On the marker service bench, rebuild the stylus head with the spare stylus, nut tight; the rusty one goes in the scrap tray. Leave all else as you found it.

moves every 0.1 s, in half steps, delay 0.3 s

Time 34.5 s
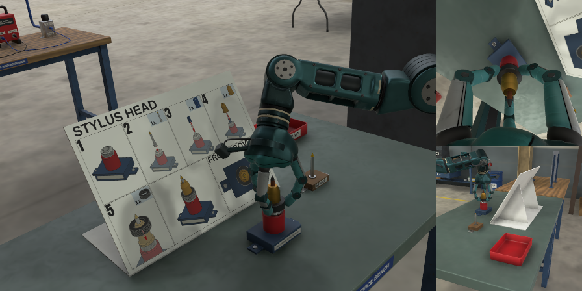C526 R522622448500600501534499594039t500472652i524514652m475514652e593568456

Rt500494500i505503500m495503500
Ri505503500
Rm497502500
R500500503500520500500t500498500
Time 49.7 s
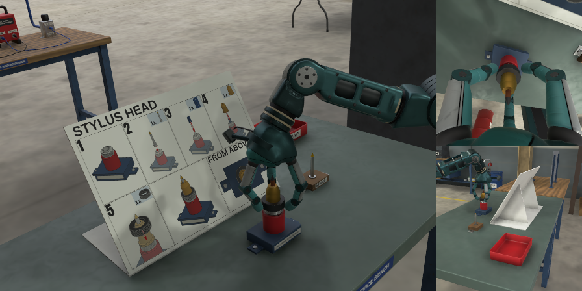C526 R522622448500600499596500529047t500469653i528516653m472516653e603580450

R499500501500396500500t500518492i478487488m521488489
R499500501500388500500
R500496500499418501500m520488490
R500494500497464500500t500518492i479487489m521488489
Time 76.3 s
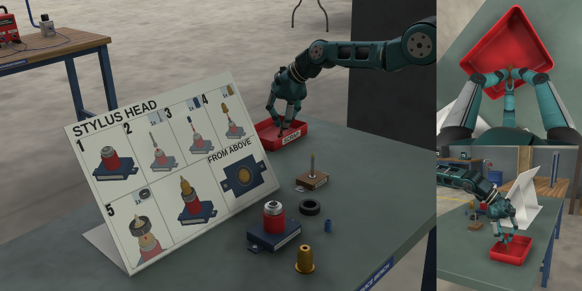C526 R540631561483597515589522459006t500490652i510506652m490506652e611563499

R500480500496498496500
R499460501493498493500
R499442501491500489500
R500438494490500487500
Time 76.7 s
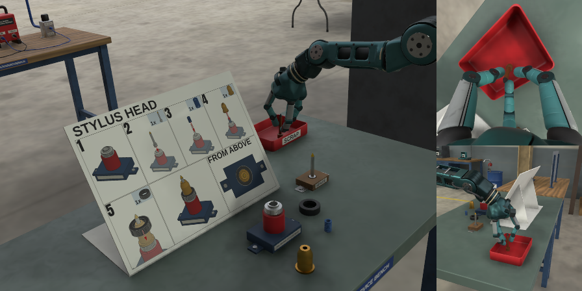C526 R540631561484598515589521459022t500481652i517510652m483510652e611563499

R501452482488498486500
R503472462487494488500
R507488438488492489500
R512498421491492489500
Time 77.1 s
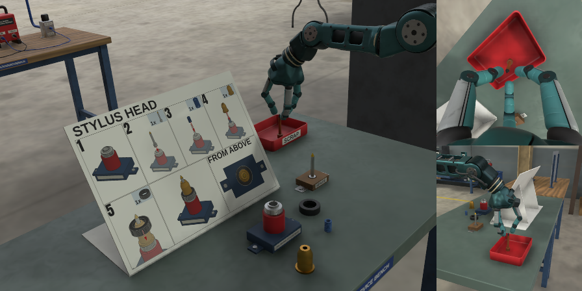C526 R540620560491599509590512458025t500479652i518510652m482510652e608556502

R515502406496490493500
R516500396497488497500
R519502391499488499500
R517500392499490499500
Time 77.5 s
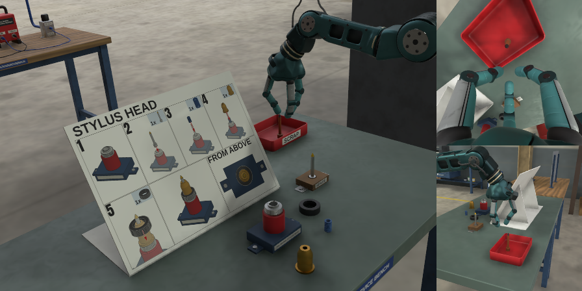C526 R542617548499600501593501462025t500479652i518510652m482510652e608563497

R517502392499488499500
R516502394499488499500
R516502396499488499500
R512500406499490499500
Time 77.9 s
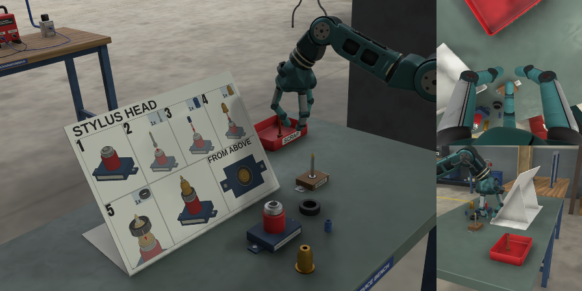C526 R546617523500600500596500471025t500479652i518510652m482510652e615582480

R508500430499492499500
R506502456
R502502480
hold
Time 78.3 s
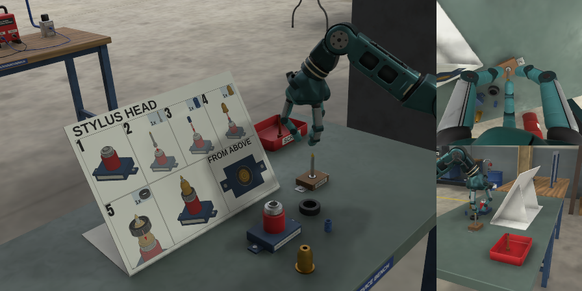C526 R549617502500600500598500479025t500479652i518510652m482510652e619589470

R500500500
hold
R500502500t500501500i499499500m501499500
R501514501t500503499i497498499m504498498
